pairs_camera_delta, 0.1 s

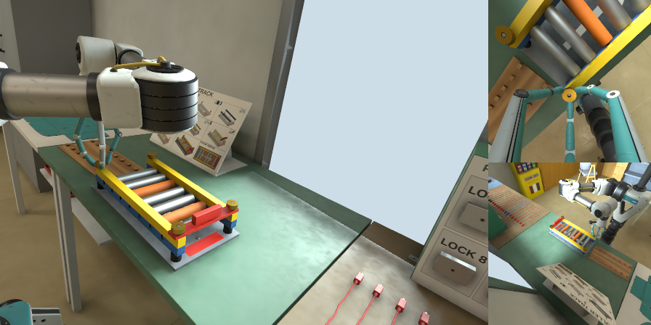R -407 1 783, -15 91 39, -46 28 -84, 22, tips 0 -18 198, 15 9 199, -14 10 199. Base. Camera 453, 16 -91 -38

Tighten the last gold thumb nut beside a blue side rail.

position x=+1 y=-1 z=+2 rotation rx=-5.5 ry=+32.3 rz=+13.7 grip=-15 thumb thumb_x=+0 thumb_y=+14 thumb_z=-5 index index_x=-20 index_y=-12 index_z=-8 middle middle_x=+17 middle_y=-16 middle_z=-8
